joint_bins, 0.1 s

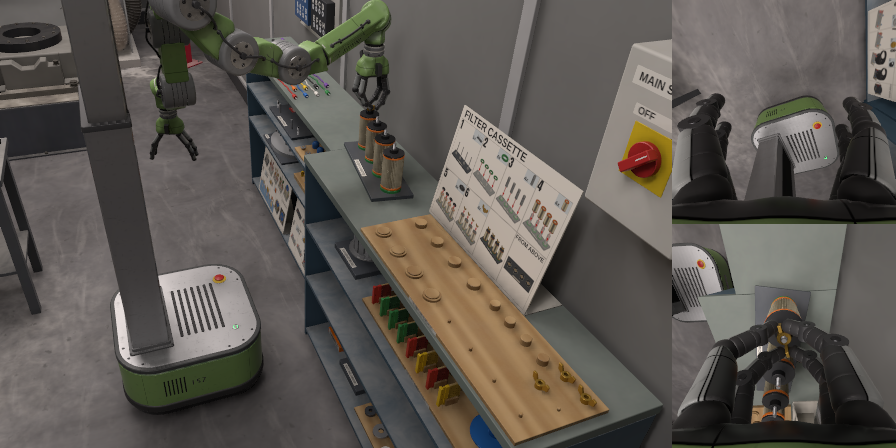R joints -18 40 17 53 125 141 145, 621 -18 919, 0 0 -100, 100 -2 0, 3, tips 17 -13 147, 18 6 146, -18 13 148, -18 -5 146. L joints 92 -12 -7 96 28 -93 94, 74 433 606, 0 0 -100, 93 -36 0, 126, tips 18 74 147, 18 -74 147, -18 -74 147, -18 74 147. Torso joints 709. Base. Camera -89 -1525 1622, 31 76 -57, 93 -36 3

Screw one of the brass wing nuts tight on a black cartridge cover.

128 128 128 128 128 128 128 18 129 125 128 128 131 127 128 130 128 128 126 128 128 128 128 128 128 128 128 255 128 128 128 128 128 128 128 128 128 128 128 128 128 128 128 128
